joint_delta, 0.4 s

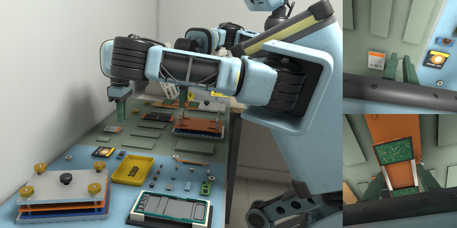R joints 132 22 -98 107 -82 83 -113, 451 -46 881, 1 -1 -100, -31 95 -1, 67. L joints 131 27 -106 80 -80 79 -112, 595 159 849, 0 0 -100, -29 96 0, 14. Torso joints 337. Base. Camera -13 914 1221, 44 -83 -35, -87 -48 3

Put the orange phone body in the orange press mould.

R499545488671474478634494 L497499499498499498499500 T502
